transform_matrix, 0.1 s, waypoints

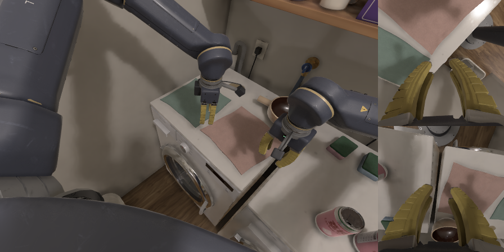R 438 -130 131, 0 0 -100, 44 90 0, 39. L 506 118 151, 0 0 -100, -96 -28 0, 39. Head 21 52. Camera 90 27 628, 57 22 -79, 36 -93 0
right matrix: -0.896 0.443 -0.004 0.438 0.443 0.896 -0.003 -0.130 0.003 -0.005 -1.000 0.131; gripper: 0.039
left matrix: 0.284 -0.959 -0.004 0.506 -0.959 -0.284 0.002 0.118 -0.003 0.003 -1.000 0.151; gripper: 0.039
head: 0.368 0.907

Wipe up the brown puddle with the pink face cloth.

right matrix: -0.868 0.497 -0.004 0.436 0.497 0.868 -0.003 -0.083 0.003 -0.005 -1.000 0.106; gripper: 0.038
left matrix: 0.724 -0.689 -0.002 0.530 -0.689 -0.724 0.004 0.112 -0.004 -0.001 -1.000 0.108; gripper: 0.038
head: 0.363 0.908
